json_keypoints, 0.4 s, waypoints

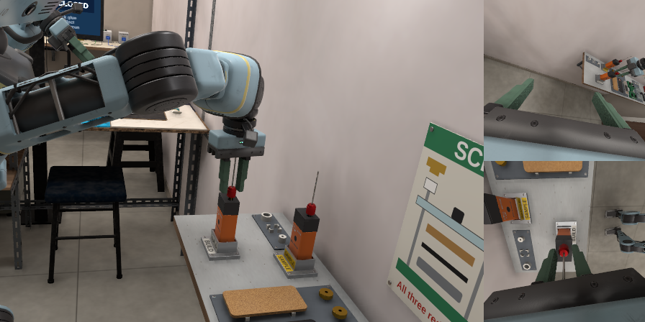R 587 -184 158, 0 -2 -100, -100 -6 0, 28. L 374 358 315, 66 -38 -65, -18 -92 35, 110. Base. Camera 170 -1001 552, 44 83 -34, 90 -43 12
{"right": {"points": [586.8, -181.4, 278.3, 610.7, -182.4, 158.3, 562.4, -185.4, 158.5]}, "left": {"points": [294.9, 403.5, 393.0, 361.9, 298.2, 337.9, 385.9, 417.5, 292.2]}, "base": [0.0, 0.0, 0.000]}

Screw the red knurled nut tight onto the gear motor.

{"right": {"points": [587.9, -182.9, 277.4, 602.4, -165.6, 157.1, 573.1, -204.0, 157.7]}, "left": {"points": [295.3, 402.9, 393.0, 362.2, 297.6, 337.8, 386.2, 416.9, 292.2]}, "base": [0.0, -0.1, 0.000]}
